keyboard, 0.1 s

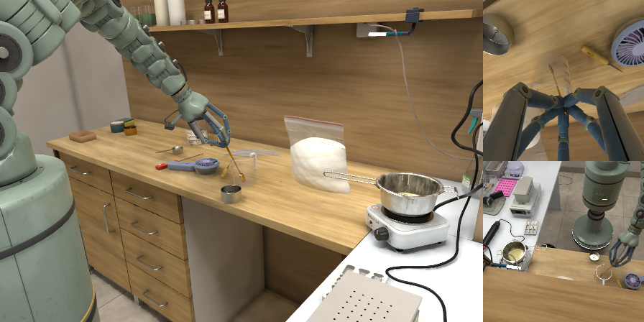R -71 350 1124, 53 82 23, 36 -46 81, 2, tips 0 -6 190, 5 -2 191, 4 6 192, -5 7 190, -4 -1 190. Camera 485, -2 34 94, 100 5 0

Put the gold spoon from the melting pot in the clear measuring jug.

> f1 z12 ring 0 0 1
